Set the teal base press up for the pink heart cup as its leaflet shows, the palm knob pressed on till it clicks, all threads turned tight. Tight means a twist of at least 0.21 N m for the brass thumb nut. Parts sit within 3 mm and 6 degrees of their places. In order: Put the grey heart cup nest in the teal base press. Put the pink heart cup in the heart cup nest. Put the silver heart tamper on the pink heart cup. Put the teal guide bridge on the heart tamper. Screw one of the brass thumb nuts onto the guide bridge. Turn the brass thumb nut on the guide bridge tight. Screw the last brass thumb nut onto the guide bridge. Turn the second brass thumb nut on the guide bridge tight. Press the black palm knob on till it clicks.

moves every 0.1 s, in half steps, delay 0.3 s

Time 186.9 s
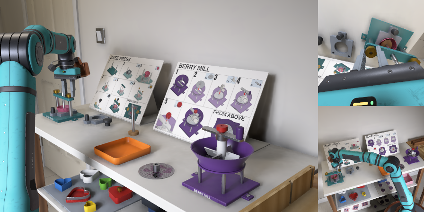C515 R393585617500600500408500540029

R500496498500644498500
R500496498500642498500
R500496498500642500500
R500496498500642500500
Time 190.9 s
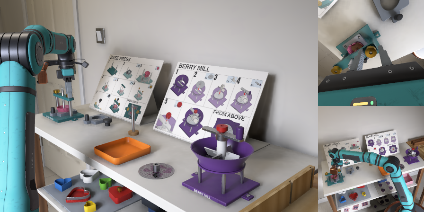C515 R393585617500600500539500408040

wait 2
R500498498500528500500
R500498498500574500500
R500498498500612500500
R500498498500634502500
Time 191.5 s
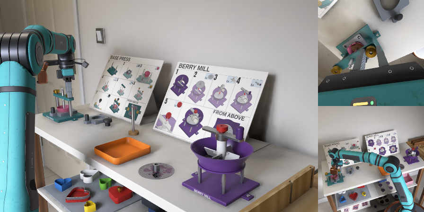C515 R393585617500600500539500408029

R500496498500642502500
R500496498500644502500
R500496498500644500500
R500496498500644500500
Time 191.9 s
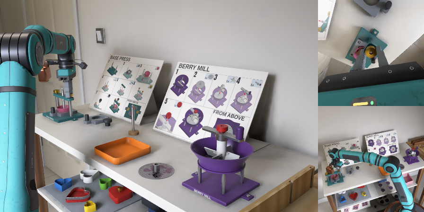C515 R393585617500600500488500401029

R500496498500644500500
R500496498500646500500
R500496498500646500500
R500496498500646500500
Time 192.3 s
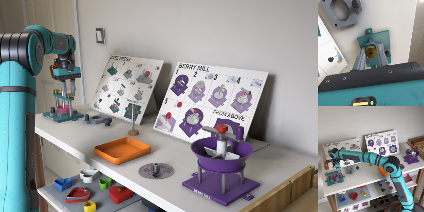C515 R393585617500600500419500441029

R500496498500644500500
R500496498502644500500
R500496498502644500500
R500496498500646500500
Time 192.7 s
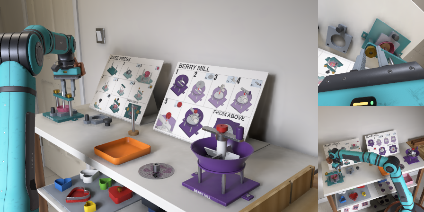C515 R393586617500600500402500520029

R500498498500646500500
R500498498500644500500
R500498498500644500500
R500498498500644500500
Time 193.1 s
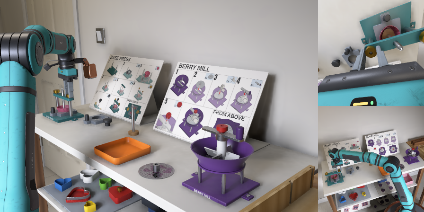C515 R393586617500600500448500585029

R500498498500638498500
R500498498500626498500
R500498498500606498500
R500496498500582500500
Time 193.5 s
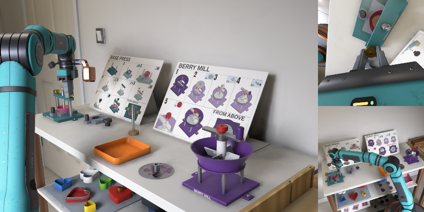C515 R393586617500600500527500596029

R500496498500554500500
R500496498500530500500
hold
hold
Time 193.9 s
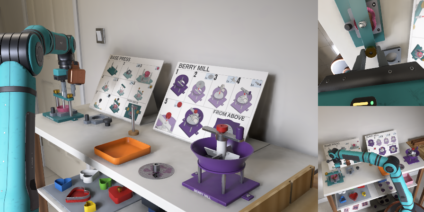C515 R393586617500600499579500561029

hold
hold
R500496498500502500512
hold
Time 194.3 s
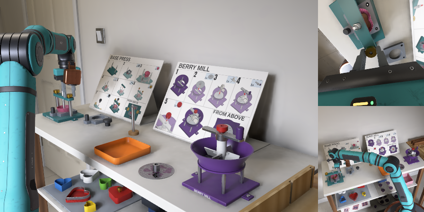C515 R393586617500600499586500551029

hold
hold
R500492496
R502472494
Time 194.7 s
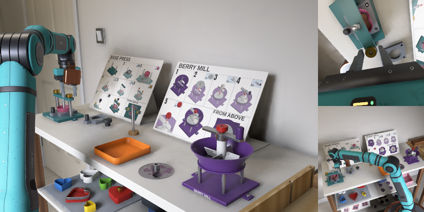C515 R393586617500600499587500550041

R508452492500498500525
R525444481502496500500
R549456470502494500500
R578486450500492500500
R601518437500490500500
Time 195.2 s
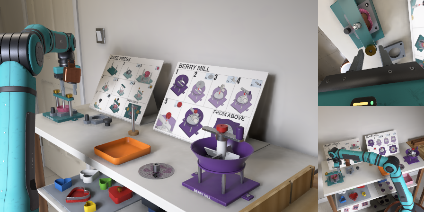C515 R394583616500600499587500550045

R615542429500488500500
R621556424502488500500
R621562424500486498500
R621564424500486498500
